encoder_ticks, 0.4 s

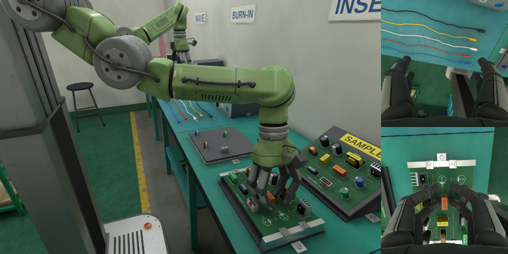R joints 21 -14 53 47 138 97 -49, 446 -400 857, 0 -24 -97, -100 1 0, 21, tips 19 -18 147, 18 19 147, -18 18 147, -18 -15 146. L joints 23 -19 63 70 117 151 -166, 429 348 1017, -1 0 -100, 18 -98 0, 126, tips 18 74 147, 18 -74 147, -18 -74 147, -18 74 147. Torso joints 847. Base. Camera 165 -694 1227, 25 86 -44, 96 -29 -3
2291,1884,2649,2583,3614,3146,1496,21,19,-18,147,18,19,147,-18,18,147,-18,-15,146,2312,1827,2766,2847,3378,3769,160,126,18,74,147,18,-74,147,-18,-74,147,-18,74,147,847,0,0,2048

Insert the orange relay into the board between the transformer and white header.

2289,1874,2668,2591,3603,3170,1483,19,19,-19,146,18,18,147,-18,17,147,-18,-22,148,2313,1827,2766,2847,3378,3769,160,126,18,74,147,18,-74,147,-18,-74,147,-18,74,147,847,0,0,2048
